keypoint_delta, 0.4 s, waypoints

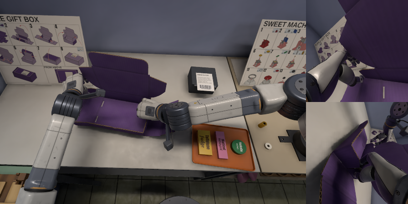R -5 594 293, 5 86 51, -99 -1 12, 0, tips 13 39 124, 25 51 125, 6 50 123, -10 43 56, -22 42 50. L -275 555 388, -3 92 39, 35 38 -86, 42, tips 15 -19 124, 24 -75 126, 6 -76 126, -10 -41 66, -22 -39 59. Camera 631, 2 87 50, 100 -3 0

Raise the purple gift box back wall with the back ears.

R501514505506501496497501497t507537481i494482491m499488494r500500500l501499500 L513532496499502493499499502t500500500i499501499m500500500r500500500l500500500
